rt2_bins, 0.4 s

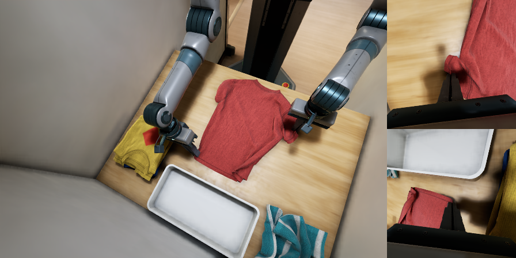R 651 -163 22, 14 40 -90, -10 -90 -42, 2. L 443 184 16, 0 0 -100, -15 -99 0, 3. Camera 789 -23 812, -27 -21 -94, -31 94 -12

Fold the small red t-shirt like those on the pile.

0 128 128 128 128 128 128 254 128 127 139 132 127 128 252
